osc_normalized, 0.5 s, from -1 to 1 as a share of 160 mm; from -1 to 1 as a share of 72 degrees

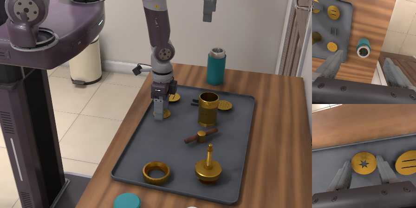R 390 -37 16, -1 0 -100, 2 100 0, 57. L 493 224 269, 0 0 -100, 0 100 0, 94. Base. Camera 643 -1090 749, -21 81 -55, 97 25 0

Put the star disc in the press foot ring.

[0.013, -0.044, 0.139, 0.001, -0.006, -0.002, 0.01, 0.000, 0.000, 0.000, 0.000, 0.000, 0.000, -1.00, 0.000, 0.000, 0.000]
